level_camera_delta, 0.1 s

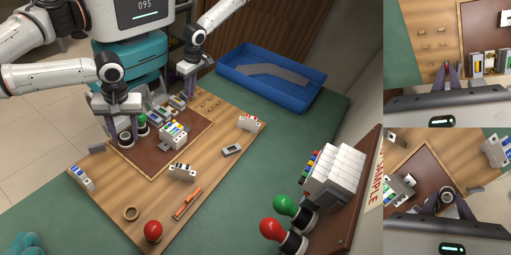R -174 558 456, 0 100 0, -99 0 -10, 54. L 35 582 720, 0 100 0, -63 0 -78, 12. Base. Camera 613, 6 74 67, 100 -8 0

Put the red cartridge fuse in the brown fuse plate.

R500491500500500500508 L500492500500500500488 B500500500
